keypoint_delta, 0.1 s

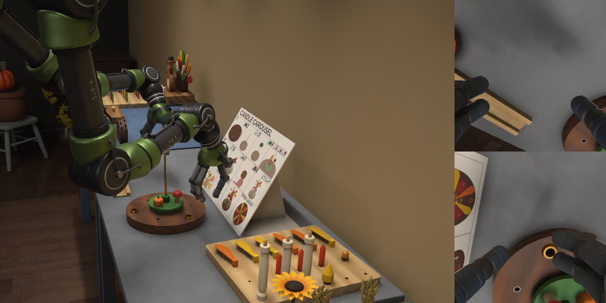R -33 575 1335, -8 99 -7, -75 -11 -65, 39, tips 0 -29 145, 12 28 147, -12 28 147. L -221 555 1673, -6 99 -12, 79 -3 -61, 75, tips 0 47 145, 12 -46 147, -12 -45 147. Base. Camera 685, 1 32 95, 100 -3 0

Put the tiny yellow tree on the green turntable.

R545500465505499484502500502t500500500i500500500m500500500 L500500500503500497496500503t500501500 B500500500
